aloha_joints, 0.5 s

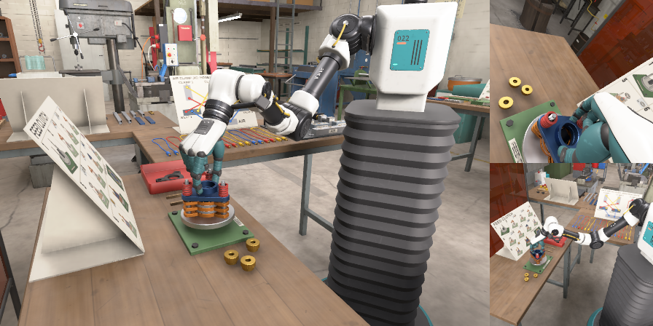R joints 32 20 87 15 -82 6, 584 -372 106, 0 1 -100, 99 -14 -1, 24, tips 14 20 124, 15 74 125, 6 45 63, -10 43 56, -22 42 51. Torso joints 396. Base. Camera 1135 -44 373, -87 -38 -33, -40 92 1
[0.562, 0.344, 1.521, 0.263, -1.435, 0.110, 0.25, 0.014, 0.020, 0.124, 0.015, 0.074, 0.125, 0.006, 0.045, 0.063, -0.010, 0.043, 0.056, -0.022, 0.042, 0.051, 0.396, 0.000, 0.000, 0.000]

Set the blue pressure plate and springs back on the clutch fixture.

[0.554, 0.343, 1.519, 0.263, -1.424, 0.108, 0.26, 0.014, 0.018, 0.124, 0.014, 0.076, 0.125, 0.006, 0.045, 0.063, -0.011, 0.042, 0.056, -0.022, 0.042, 0.051, 0.397, 0.000, 0.000, 0.000]
